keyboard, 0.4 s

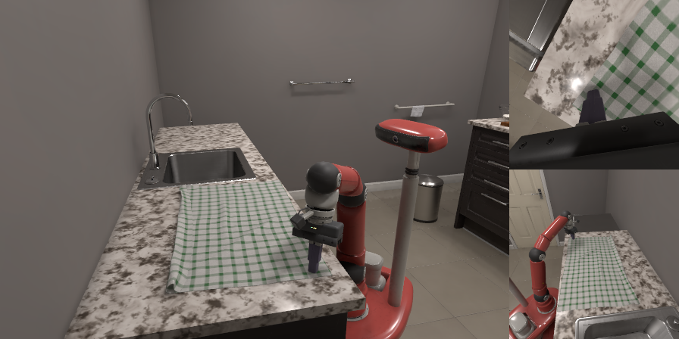R 129 490 672, -10 98 -17, -85 0 53, 0. Camera 1415, -1 33 94, 100 3 0

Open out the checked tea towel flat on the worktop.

> d48 w11
